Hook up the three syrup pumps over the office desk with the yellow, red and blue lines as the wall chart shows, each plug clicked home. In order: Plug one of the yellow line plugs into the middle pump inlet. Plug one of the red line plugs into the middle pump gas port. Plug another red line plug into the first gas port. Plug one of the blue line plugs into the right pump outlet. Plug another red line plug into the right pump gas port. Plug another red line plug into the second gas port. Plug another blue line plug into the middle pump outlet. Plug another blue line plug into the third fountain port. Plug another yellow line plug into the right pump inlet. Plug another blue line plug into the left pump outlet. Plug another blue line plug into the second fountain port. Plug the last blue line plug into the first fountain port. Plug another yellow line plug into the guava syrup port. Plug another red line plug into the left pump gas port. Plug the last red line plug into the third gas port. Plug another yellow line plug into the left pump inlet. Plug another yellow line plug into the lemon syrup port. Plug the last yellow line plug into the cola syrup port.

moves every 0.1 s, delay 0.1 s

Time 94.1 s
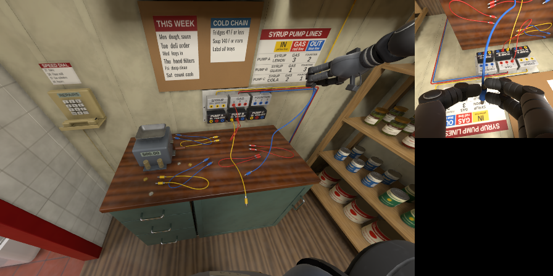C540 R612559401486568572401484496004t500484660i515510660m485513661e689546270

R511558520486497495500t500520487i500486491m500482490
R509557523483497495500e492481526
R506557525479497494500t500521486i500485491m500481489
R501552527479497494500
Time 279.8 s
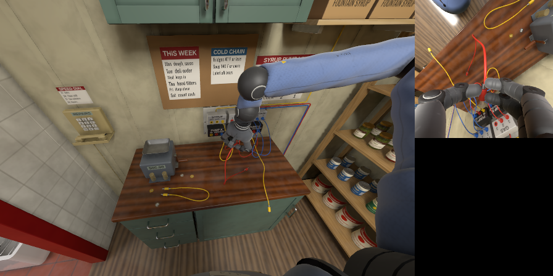C541 R526616375499593536416480551004t500484659i515511660m485513661e627510352

R456504532513484497500e456458508
R466521539507485494500e463480512
R476533543500486491500e474509518
R483542545492486488500e475526523
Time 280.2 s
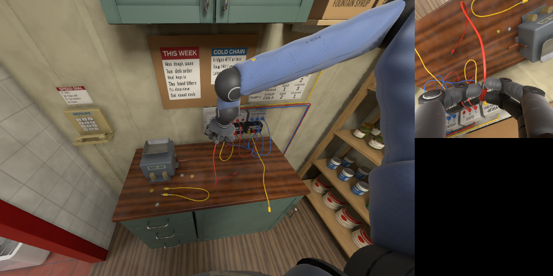C541 R510620390497588547406482527004t500485659i515511660m485513661e608500359

R486544545486486486500e467527525
R486544544483486485500e458527526
R486544543483485486500e451527525
R489544541486485487500e450528522
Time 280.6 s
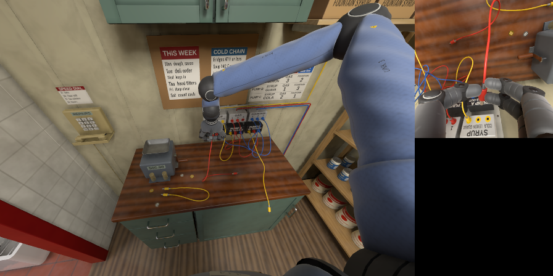C541 R503640409508596527401507507004t500485659i515511660m485513661e588511369

R494544540490486488500e450529519
R501543537495490489500
R507541536499494490500
R515541536502498491500
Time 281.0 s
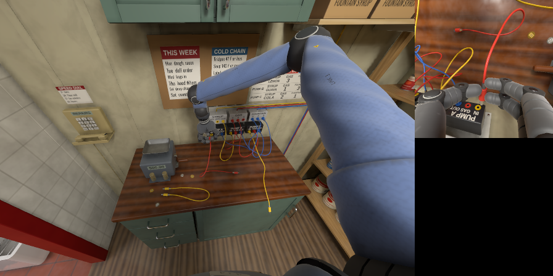C541 R502657424520597516403522489004t500485659i515511660m485513661e573519374

R522539536503500491500
R530530532503500492500
R530519527502500493500
R522509522502500496500
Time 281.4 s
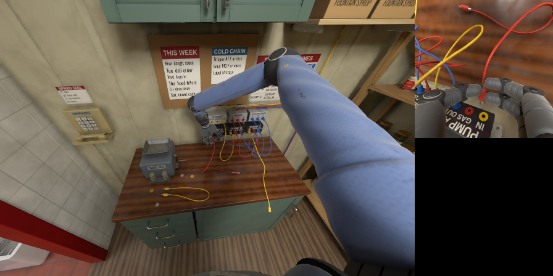C541 R511673439532593517407534487004t500485659i515511660m485513661e561532378

R511503516
R504499508
hold
hold
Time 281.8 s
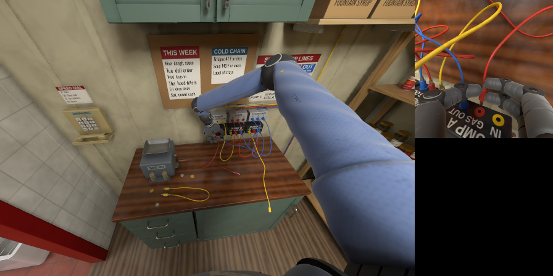C541 R518676447535592518408538487004t500485659i515511660m485513661e560535378

R499499498501500500500
R499498500
R500498502
R500498503
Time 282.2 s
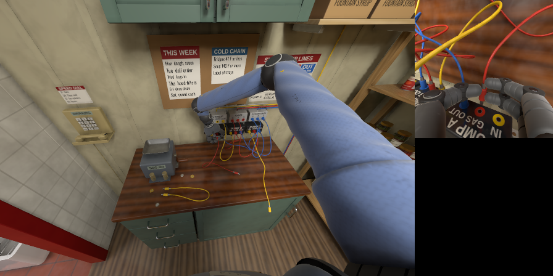C541 R518676447535592519408538487004t500485659i515511660m485513661e560535379

R499498503
R499497503499499500500
R500497503
R500497503
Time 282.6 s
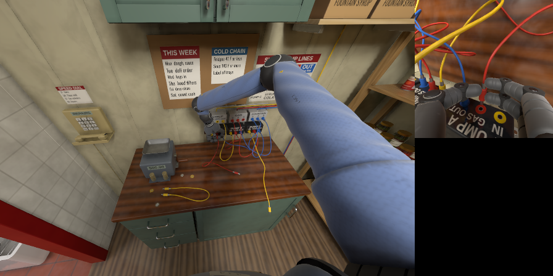C541 R518676449535592519408538487004t500485659i515511660m485513661e560536379

R499498503
R499498503
R500497503
R500497503
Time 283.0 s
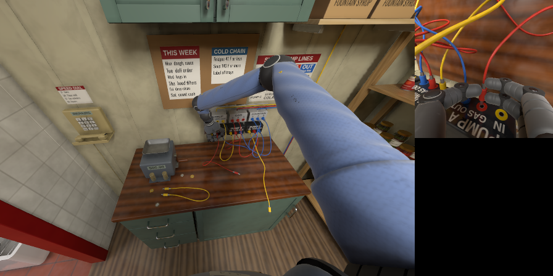C541 R518676451535592518408538486004t500485659i515511660m485513661e559536379

R499498503
R498499504
R498498504
R499497505
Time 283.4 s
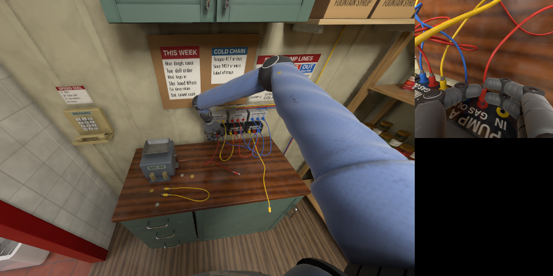C541 R518676453535592518408537486004t500485659i515510660m485513661e558537379

R500497505500500500500
R500497505
R499497505
R499497506
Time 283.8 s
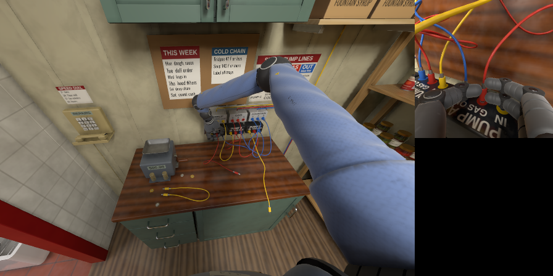C541 R518676455535592518408537485004t500485659i515510660m485513661e557538379

R499497507
R499497508
R499498508
hold
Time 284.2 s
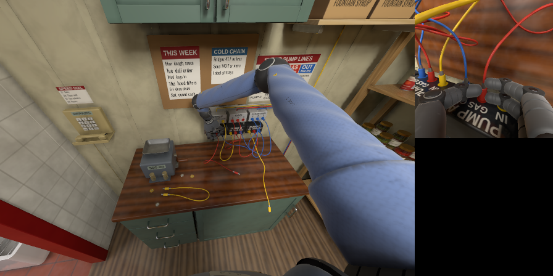C541 R517676457535592517408537485004t500485659i515510660m485513661e556538380

R499497505
R500498499
hold
hold
